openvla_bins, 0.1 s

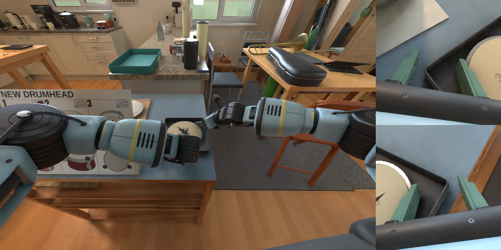R 77 -22 647, -46 8 89, 78 -44 44, 61. L -111 92 531, -53 13 84, 72 -46 52, 61. Base. Head -8 44. Camera 456, 0 -72 -69

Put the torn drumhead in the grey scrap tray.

129 128 129 128 128 128 145 127 129 128 128 128 128 143 128 128 128 128 128
